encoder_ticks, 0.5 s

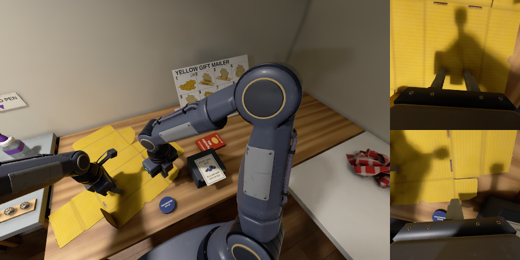R joints -26 27 3 113 -24 52 26, 371 -63 62, 0 0 -100, 35 -94 0, 0. L joints -5 29 4 113 -18 36 -48, 429 123 16, 8 -21 -97, -94 -34 0, 44. Torso joints 420. Base. Camera 42 -34 634, 62 -29 -73, -43 -90 0
1753,2357,2085,3336,1770,2641,2342,0,1991,2380,2095,3335,1844,2455,1500,44,420,0,0,2048

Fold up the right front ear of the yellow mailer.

1846,2377,2077,3299,1793,2622,2231,40,1992,2396,2088,3343,1839,2431,1506,44,419,0,0,2048
